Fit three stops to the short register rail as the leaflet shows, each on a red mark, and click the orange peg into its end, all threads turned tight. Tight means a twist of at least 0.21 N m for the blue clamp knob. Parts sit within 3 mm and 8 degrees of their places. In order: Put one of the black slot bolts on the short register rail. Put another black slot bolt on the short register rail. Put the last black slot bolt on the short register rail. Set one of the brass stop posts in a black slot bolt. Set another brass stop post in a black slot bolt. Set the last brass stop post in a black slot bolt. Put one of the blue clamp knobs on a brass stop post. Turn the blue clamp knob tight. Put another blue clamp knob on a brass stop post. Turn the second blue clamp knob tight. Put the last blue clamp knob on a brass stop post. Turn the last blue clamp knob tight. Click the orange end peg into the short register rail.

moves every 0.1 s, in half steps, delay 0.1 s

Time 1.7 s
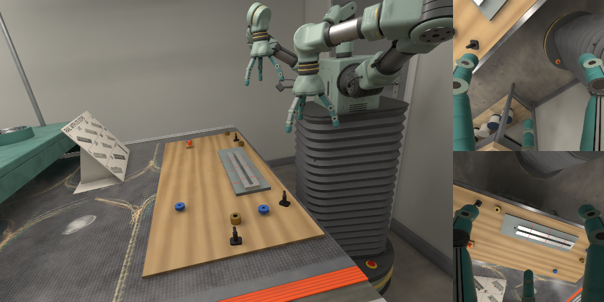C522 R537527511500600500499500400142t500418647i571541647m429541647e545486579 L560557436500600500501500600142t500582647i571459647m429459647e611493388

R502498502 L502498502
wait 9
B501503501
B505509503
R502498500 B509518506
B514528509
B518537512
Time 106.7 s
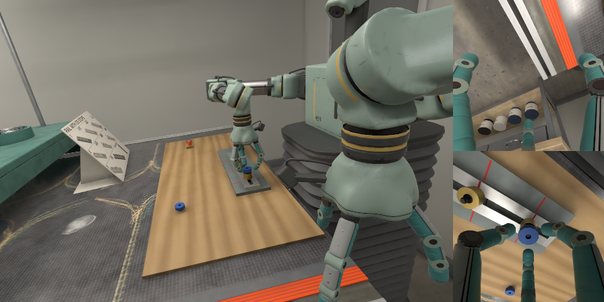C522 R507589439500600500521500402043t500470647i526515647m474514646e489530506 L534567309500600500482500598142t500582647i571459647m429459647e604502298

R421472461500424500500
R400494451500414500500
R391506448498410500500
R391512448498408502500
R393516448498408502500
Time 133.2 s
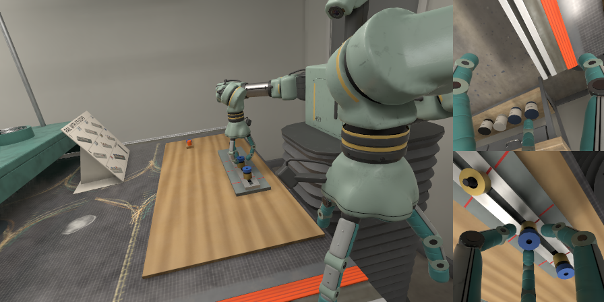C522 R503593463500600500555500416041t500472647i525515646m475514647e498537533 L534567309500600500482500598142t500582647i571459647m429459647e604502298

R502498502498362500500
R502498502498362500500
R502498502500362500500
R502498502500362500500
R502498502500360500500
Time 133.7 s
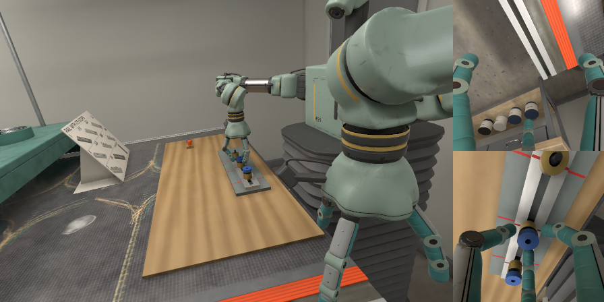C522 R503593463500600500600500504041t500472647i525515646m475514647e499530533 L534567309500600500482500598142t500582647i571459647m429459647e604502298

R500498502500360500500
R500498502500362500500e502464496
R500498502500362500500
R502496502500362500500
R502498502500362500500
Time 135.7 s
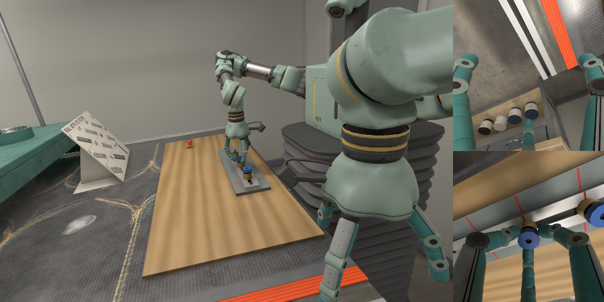C522 R503593463500600500434500425029t500478647i520512647m480511647e501507528 L534567309500600500482500598142t500582647i571459647m429459647e604502298

hold
Rt500510496i489493495
R502496502500510500500i488493495m512493495
R502496502500550500500
R502498502498594500500
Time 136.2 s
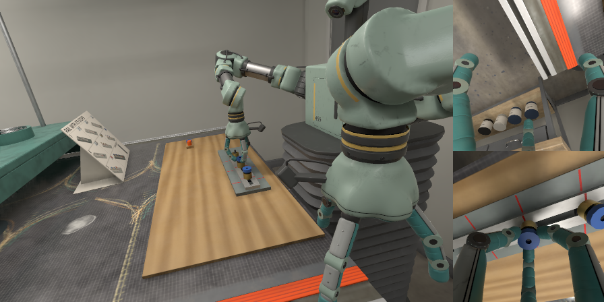C522 R503593463500600501432500427026t500480646i518511646m482511646e501507528 L534567309500600500482500598142t500582647i571459647m429459647e604502298

R502498504498626500500e497522510
R502498504500636500500t500509496i489494495m510492495
R502498502500638500500
R500498502500638500500i488494494m510491494
R502498502500640500500
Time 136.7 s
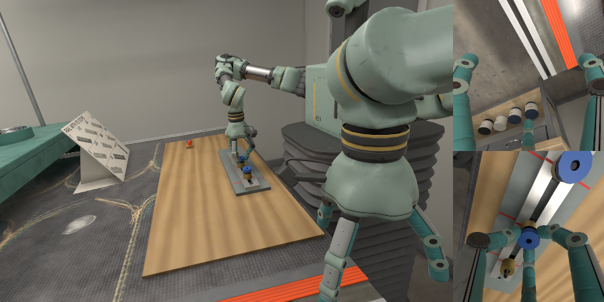C522 R503593463500600500400500500026t500480646i519510646m482511646e500511529 L534567309500600500482500598142t500582647i571459647m429459647e604502298

R500498504500640500500
R502498504500640500500e497526508
R502498504500638502500
R502498502500638502500
R502498502500638502500t500511495i488494494m511491494
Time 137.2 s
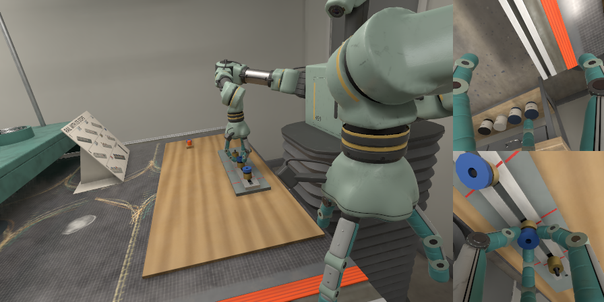C522 R503593463500600500450500586026t500479646i518510646m482510646e500517531 L534567309500600500482500598142t500582647i571459647m429459647e604501298

R500498504500640500500
R500498504500640500500e498526504
R500498504500640500500
R502498502500638500500
R502498502500638500500i488493494m512491493
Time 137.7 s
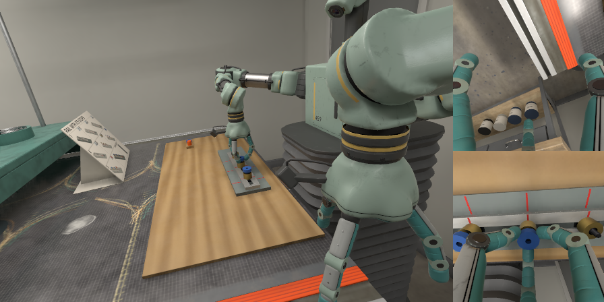C522 R503593463500600500558500581025t500480646i518511646m482510646e499524533 L534567309500600500482500598142t500582647i571459647m429459647e604502298

R502498502500638500500t500511495
R502498502500640500500
R502498504502640500500
R502498504502640500500
R500498504502638500500
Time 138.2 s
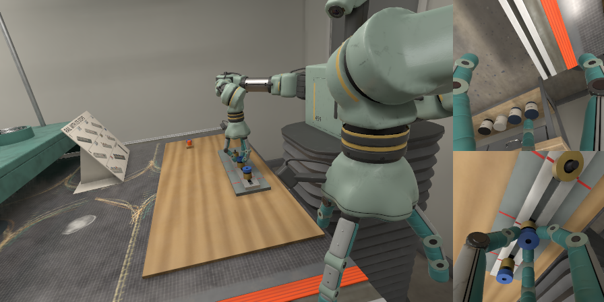C522 R503593463500600500600500491025t500480646i518510646m482510646e499532533 L534567309500600500482500598142t500582647i571459647m429459647e604502298

R502498502500638500500
R502498504500638502500t500512495i487492494m513490493e500532496
R502498504500640502500
R502498502500634500500t500509497i491494496m509493496
R502498502500612500500t500502499i497498499m503498499
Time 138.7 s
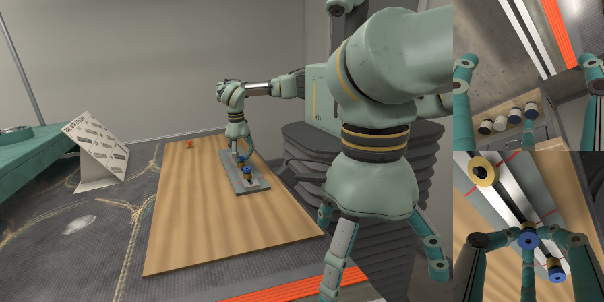C522 R503593463500600500552500414025t500480646i518511646m482510646e499538533 L534567309500600500482500598142t500582647i571459647m429459647e604501298

R502498502500584500500t500499500i501500500m499500500
R500498504500550500500t500498500i502501500m498501500
Rt500497500i503502500m497501500
Rt500496500i504503500m496502500
R502498502t500495500i504503500m496502500
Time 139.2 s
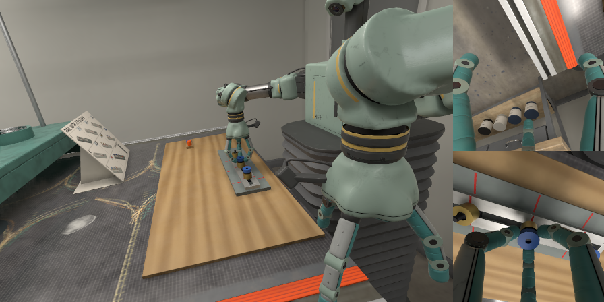C522 R503593464500600500495500400031t500477646i520511646m480512646e499543533 L534567309500600500482500598142t500582647i571459647m429459647e604501298

hold
R502498500500488500500
R502498502500448500500t500499500m499501500
R500498502500406500500
R502496504500376500500
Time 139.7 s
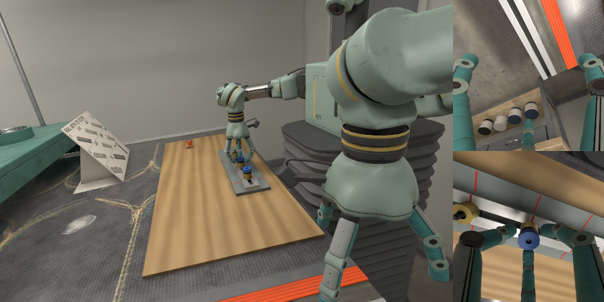C522 R503593464500600500511500401040t500472646i524514646m476514646e499541533 L534567309500600500482500598142t500582647i571459647m429459647e604501298

R502498502500364500500
R502498502500362500500
R502498502500362500500
R500496502498362500500
R502496504500360500500
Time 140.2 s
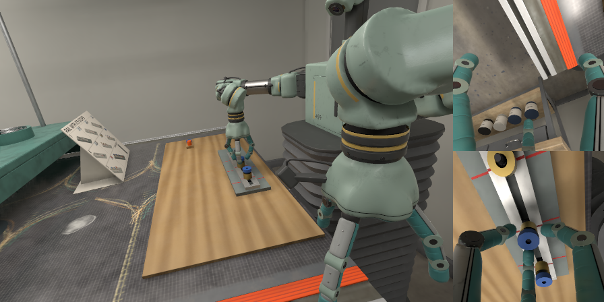C522 R503593463500600501590500457041t500472646i524514646m475514646e499533533 L534567309500600500482500598142t500582647i571459647m429459647e604501298

R502498504500360500500
R502498502500362500500
R502498502500362498500
R500496502500362500500
R502498502500362500500
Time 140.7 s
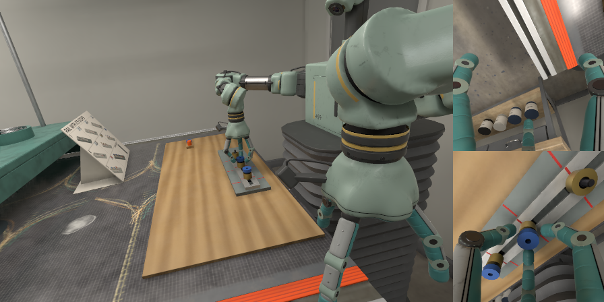C522 R503593463500600500588500547041t500472646i524514646m475514646e499527533 L534567309500600500482500598142t500582647i571459647m429459647e604501298

R502498502498362500500e504460496
R502498502500362500500
R500496502500360500500
R502496502500360500500
R500498504500362498500
